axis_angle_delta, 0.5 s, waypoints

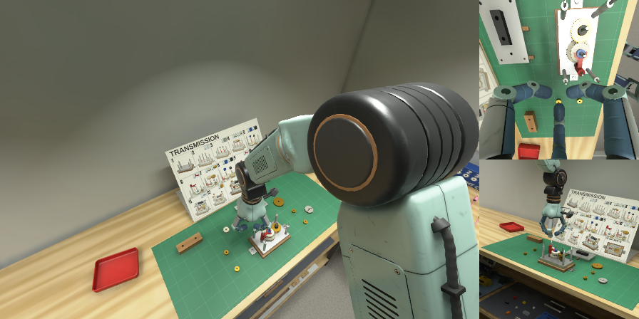R 425 124 103, 0 0 -100, -100 6 -1, 25, tips 0 -20 132, 18 10 132, -18 10 133. Base. Camera 56 200 725, 75 -8 -66, -11 -99 0

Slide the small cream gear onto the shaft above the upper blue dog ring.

position: 4.2 7.1 -4.4; rotation: 0.89 -0.44 0.12 0.1; index: 0.0 0.0 0.0; middle: 0.0 0.0 0.0
base: 0.0 0.0 0.0
